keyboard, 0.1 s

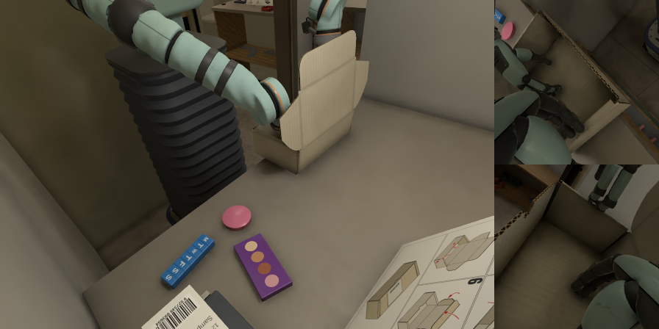R 75 432 576, -6 99 13, 89 -1 45, 51, tips 12 8 104, 18 71 105, 4 71 103. L 170 355 703, 38 89 25, 53 -43 73, 43, tips 13 -7 104, 17 -60 103, 3 -65 103. Base. Camera 1286, -8 63 77, 99 12 0

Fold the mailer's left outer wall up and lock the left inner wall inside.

R> x1 L> z19 index 0 -2 0 middle 0 -2 0
